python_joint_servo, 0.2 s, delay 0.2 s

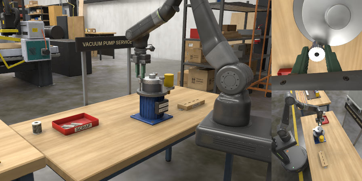R joints 7 38 80 0 62 97, 569 -129 251, 0 0 -100, -97 24 0, 29. Torso joints 474. Base. Camera -97 1036 514, 50 -83 -25, -86 -51 0
arm.servo_j([0.122, 0.656, 1.393, -0.002, 1.090, 1.694])
arm.gripper.move(0.029)
torso.move(0.474)
base.move(0.000, 0.000, 0.000)

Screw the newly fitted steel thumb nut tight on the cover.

arm.servo_j([0.121, 0.656, 1.395, -0.004, 1.090, 2.595])
arm.gripper.move(0.019)
